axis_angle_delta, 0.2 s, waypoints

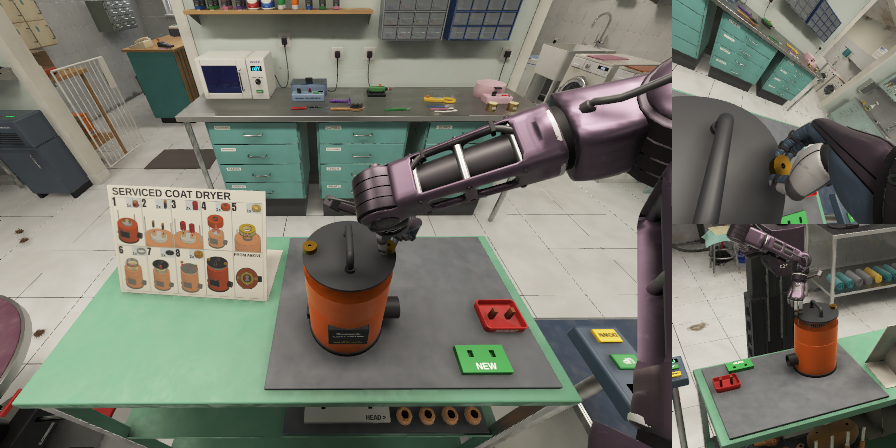R 482 -135 282, 0 0 -100, 78 -63 0, 19, tips 12 24 104, 21 54 105, 6 56 105, -9 36 47, -18 35 43. Base. Camera 136 -9 653, 75 -6 -66, -8 -100 0

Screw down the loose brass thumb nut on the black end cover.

position: -0.1 -0.1 0.0; rotation: -0.01 0.00 -1.00 32.0; gripper: 0.5; thumb: 0.1 0.5 -0.1; index: -0.1 -0.2 -0.1; middle: 0.0 -0.3 -0.1; ring: 0.0 0.0 0.0; little: 0.0 0.0 0.0
base: 0.0 0.0 0.0
